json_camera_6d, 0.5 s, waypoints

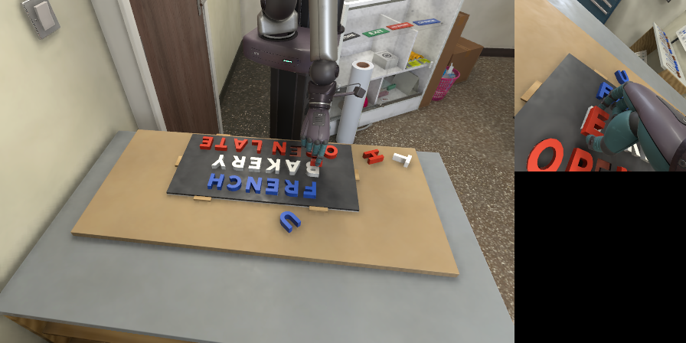R 179 -47 889, 1 70 71, -18 70 -69, 29, tips 15 16 124, 15 76 126, 6 45 63, -10 43 55, -22 42 51. Base. Camera 682, -2 -70 -71
{"arm": {"position": [0.179, -0.047, 0.889], "rotation": [0.983, 0.121, -0.138, -0.183, 0.702, -0.688], "gripper": 0.029, "thumb": [0.015, 0.016, 0.124], "index": [0.015, 0.076, 0.126], "middle": [0.006, 0.045, 0.063], "ring": [-0.010, 0.043, 0.055], "little": [-0.022, 0.042, 0.051]}, "base": [0.000, 0.000, 0.000]}

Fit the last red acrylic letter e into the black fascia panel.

{"arm": {"position": [0.131, -0.088, 0.947], "rotation": [0.991, 0.080, -0.105, -0.131, 0.708, -0.694], "gripper": 0.014, "thumb": [0.016, 0.030, 0.123], "index": [0.017, 0.062, 0.123], "middle": [0.006, 0.045, 0.063], "ring": [-0.011, 0.044, 0.055], "little": [-0.022, 0.042, 0.051]}, "base": [0.000, 0.000, 0.000]}
